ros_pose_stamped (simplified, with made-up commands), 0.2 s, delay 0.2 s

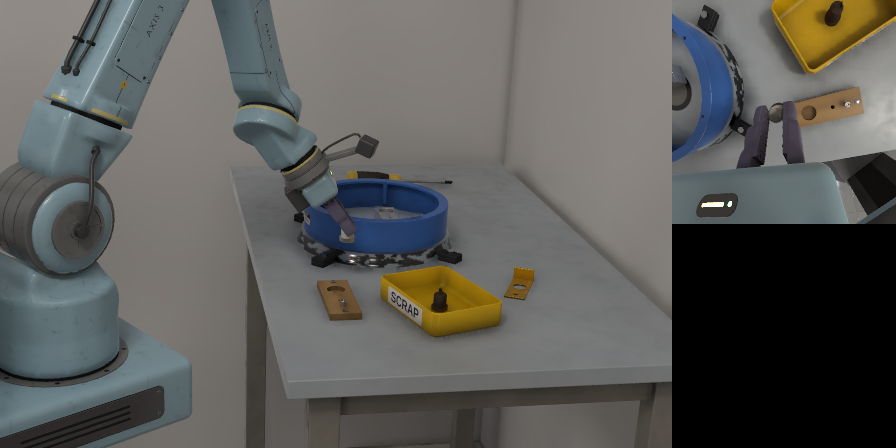R 507 -15 95, 47 -36 -81, -60 -80 1, 17. Camera -506 -1114 609, 63 70 -32, 75 -66 3
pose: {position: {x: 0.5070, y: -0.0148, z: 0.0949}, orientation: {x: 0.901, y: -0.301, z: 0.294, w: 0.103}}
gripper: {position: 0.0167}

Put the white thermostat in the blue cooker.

pose: {position: {x: 0.5859, y: 0.0327, z: 0.1143}, orientation: {x: 0.901, y: -0.301, z: 0.294, w: 0.103}}
gripper: {position: 0.0129}
